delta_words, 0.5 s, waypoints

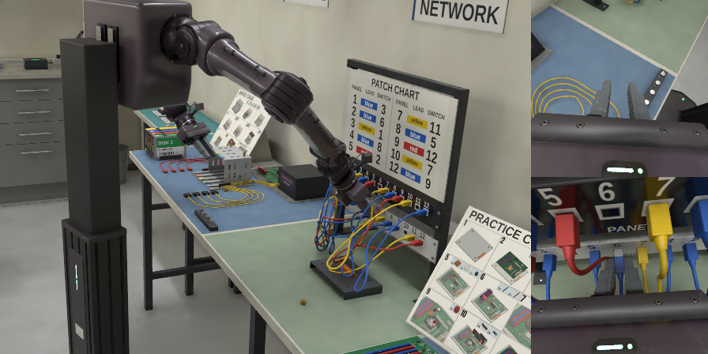R 321 643 1668, 59 76 27, 42 0 -91, 13. L -164 613 2069, 63 64 -44, -58 1 -81, 23. Base. Camera 805, 1 31 95, 100 -4 0

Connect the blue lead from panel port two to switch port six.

R right 8 away 3 tipaway 0 close 13 L right 0 tipnear 1 B500500500
